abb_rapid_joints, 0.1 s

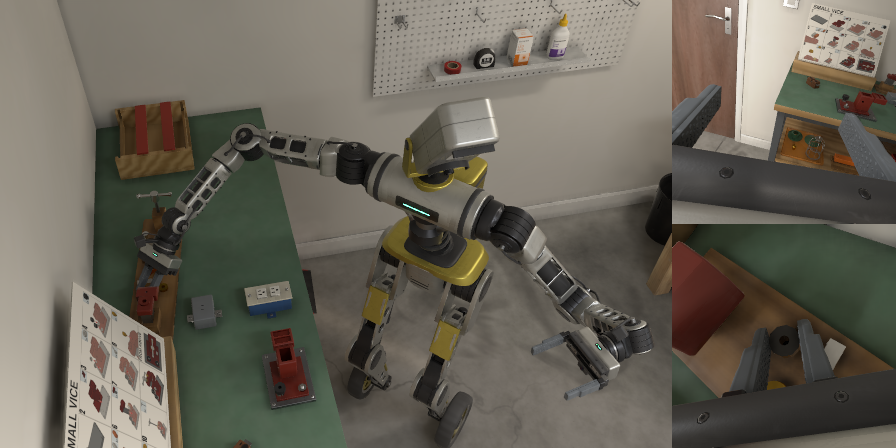R joints 94 78 -123 72 -68 19 -15, 526 -582 30, 71 -5 -71, -7 -100 0, 26. L joints -18 36 67 112 -62 80 -50, 326 445 250, 82 -57 -7, -58 -81 -4, 110. Torso joints 417. Base. Camera 1241 494 1497, -59 -38 -71, -55 84 0
T_ROB_R: MoveAbsJ [94.0,78.4,-122.7,71.8,-67.5,18.5,-15.3], vmax, fine, tool0;
T_ROB_R: g_MoveTo 26.2;
T_ROB_L: MoveAbsJ [-18.2,36.0,66.9,111.8,-62.2,80.2,-50.3], vmax, fine, tool0;
T_ROB_L: g_MoveTo 110.0;
Set_torso [417.0];
Set_base [0.0,0.0,0.0];

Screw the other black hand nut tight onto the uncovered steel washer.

T_ROB_R: MoveAbsJ [97.4,80.7,-123.4,74.5,-72.4,20.5,-11.7], vmax, fine, tool0;
T_ROB_R: g_MoveTo 15.4;
T_ROB_L: MoveAbsJ [-18.2,35.9,67.1,111.8,-62.1,80.3,-50.4], vmax, fine, tool0;
Set_base [-0.1,0.1,0.0];
